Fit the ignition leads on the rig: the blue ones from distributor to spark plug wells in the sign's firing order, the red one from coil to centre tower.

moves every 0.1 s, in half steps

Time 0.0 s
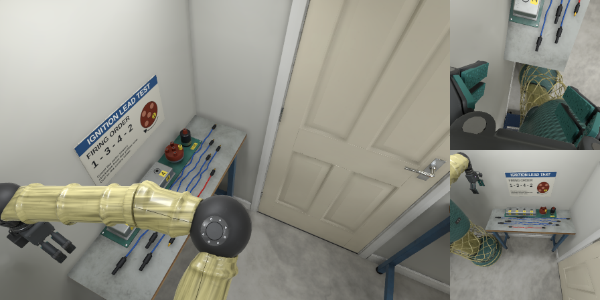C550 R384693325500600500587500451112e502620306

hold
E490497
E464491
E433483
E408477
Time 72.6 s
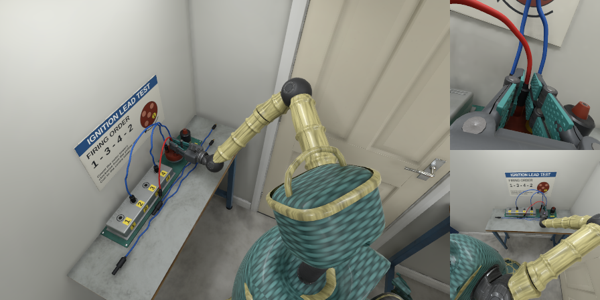C550 R445752473413500549549500587014e573662461

R497494501498500499500
hold
R498494499
Re505504503
hold
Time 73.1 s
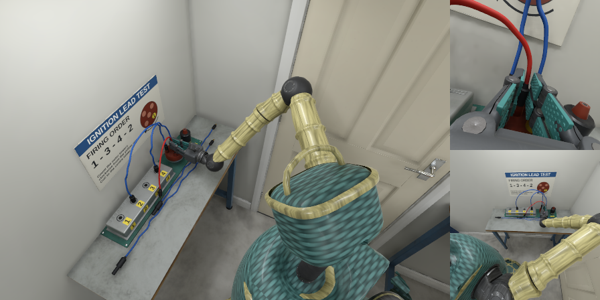C550 R445752473413501549549500587014e574662461

hold
R501498498500500500500
hold
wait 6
R501498498500500500512
hold
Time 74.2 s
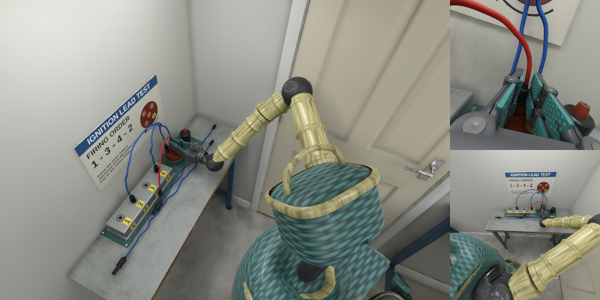C550 R445751473413501549549500587022e574662461

hold
hold
hold
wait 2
R498500499
hold
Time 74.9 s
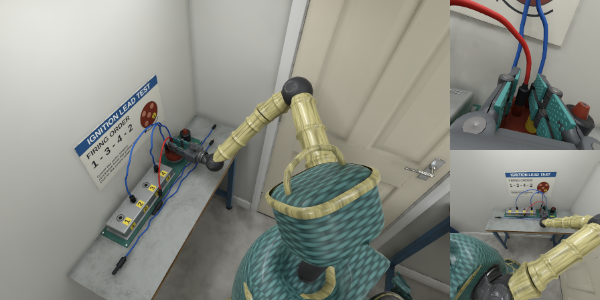C550 R445752473413501549549500587026e574662461

R498500499
R498500499502500501500
hold
hold
R501498498
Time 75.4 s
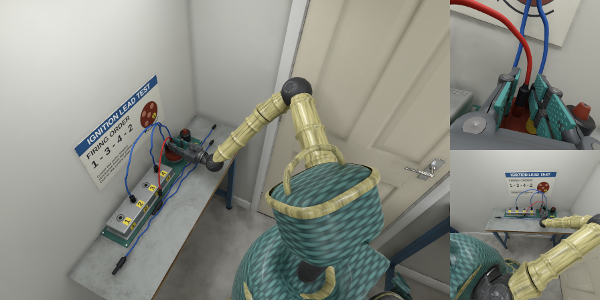C550 R445752473413501549549500587026e574662461

R511496493
R522494485
R542494467497496498500
R554494451491488495500
R542496444483478490500
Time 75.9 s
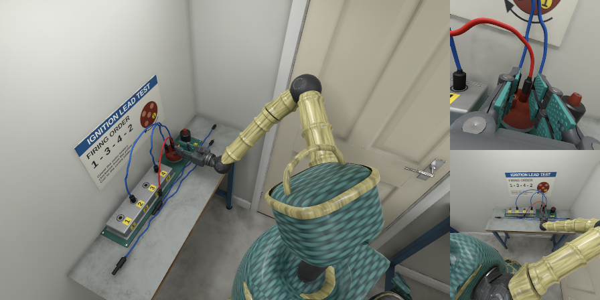C550 R455750464410505544544503590026e582658461

R520500438474468485500e560466493
R504504438468464479500e558468492
R495504441466466475500
R489504443465470473500
R484506444464474470500
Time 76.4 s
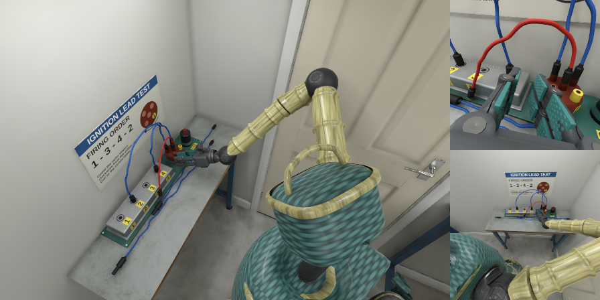C550 R454752448406533510519526595026e594650459

R481506445464480467500
R481506445466484464500
R482504443469488459500
R484506444473492454500
R483506446479496453500
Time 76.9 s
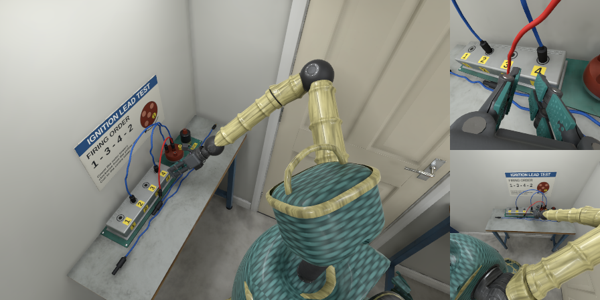C550 R450754433425564486523546586026e585639454

R481508449482498452500
R482510452486498457500
R481514457491498464500
R481524466494500474500
R479530476497500485500
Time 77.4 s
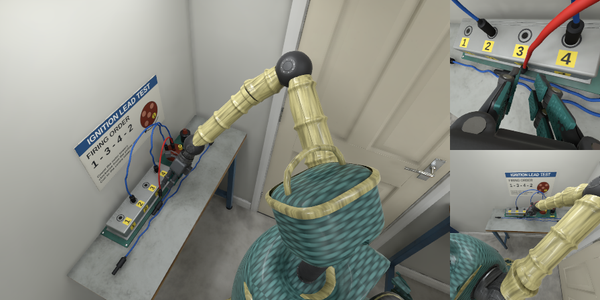C550 R445759421450583478537544581026e560625442

R485528489500500493500
R491518499
R497508501
hold
hold
R500500500
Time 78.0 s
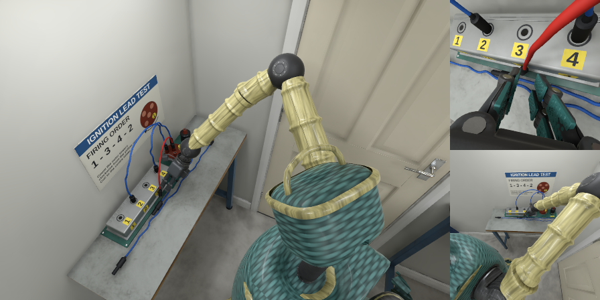C550 R443762421451584477538544581026e554626441

hold
R502500501
hold
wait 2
R499506495
R495514488
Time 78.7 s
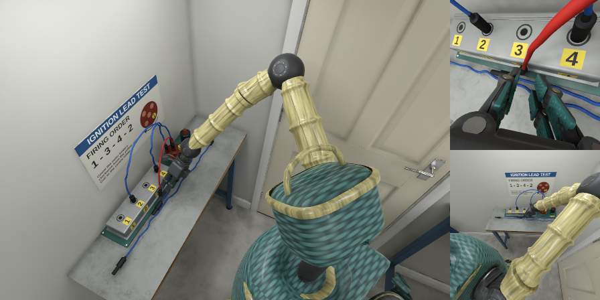C550 R443762421451584478538544581026e553627441

R489526482
R485534478500498500500
R483534481
R485528486
R489518491
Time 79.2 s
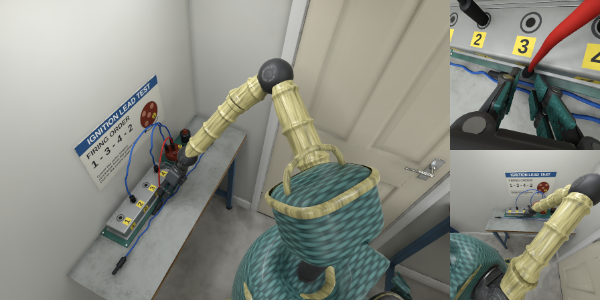C550 R439771416452584477537544582026e545631441

R494512494
hold
hold
R500498500500500500474
hold
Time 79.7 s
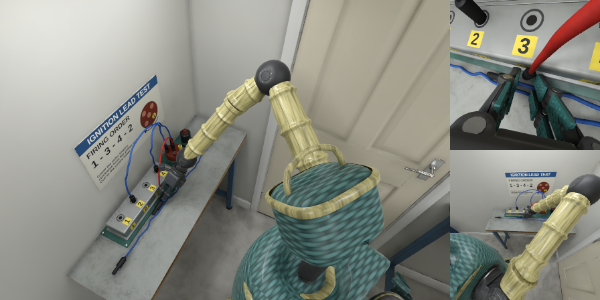C550 R438772415451584477537544582026e544632441

hold
hold
hold
hold
R500488500
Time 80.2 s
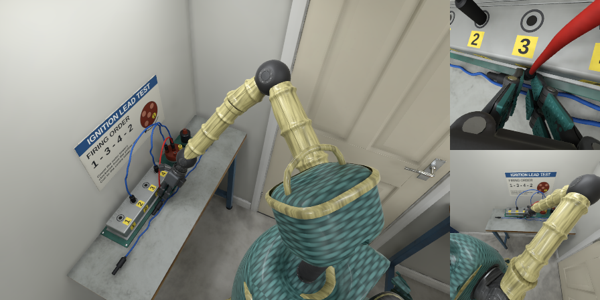C550 R438772415451584477537544582015e544632441

R500472500
R501446505503502499500
R507426516506504497500
R519422543512506495500
R531432569515508495500
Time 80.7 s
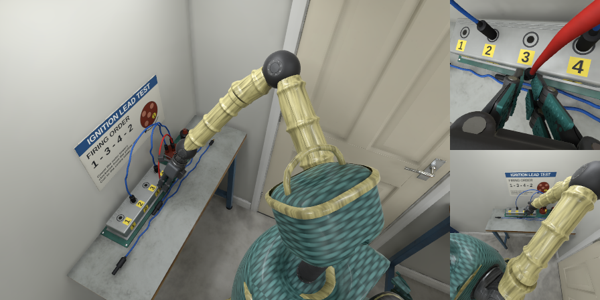C550 R441757420452586483541539583015e549619434

R541450589515510495500
R545466598515510495500
R545472602515510495500
R546472603517510494500
R547472602517510494500
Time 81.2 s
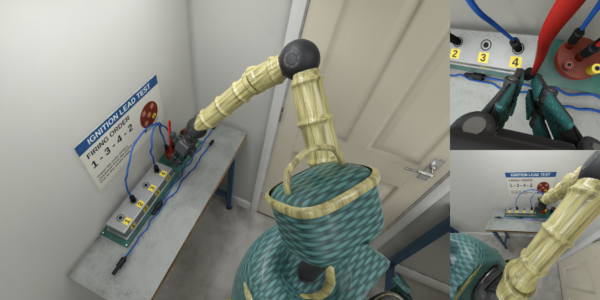C550 R453747447456590499550525583015e558607428

R546472603517510494500e517476482
R546474603517510494500e515480486
R545476602517510494500
R540478602517510494500
R528480602516510496500
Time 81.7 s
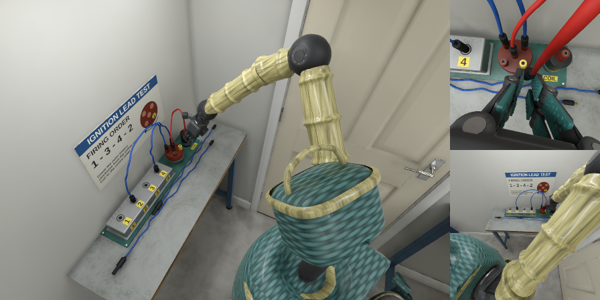C550 R466739475461590517558510581015e563602425

R505492591514508496500
R484506579512508495500
R469512558509506496500
R464514534508504498500
R473510519
